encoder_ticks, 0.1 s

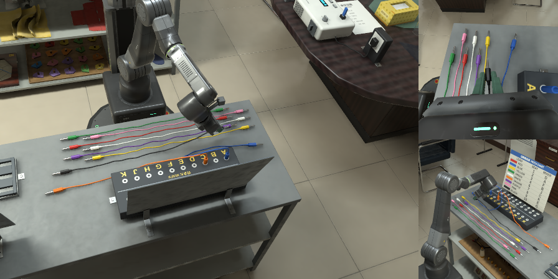R joints -16 29 71 38 78 88, 537 224 72, -10 60 -80, 99 17 0, 14. Torso joints 227. Base. Camera 1375 -250 1232, -54 29 -79, 33 94 12
1865,2382,2861,2480,2931,3053,14,227,0,0,2048

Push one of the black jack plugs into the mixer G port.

1848,2376,2813,2399,3003,3048,0,227,0,0,2048
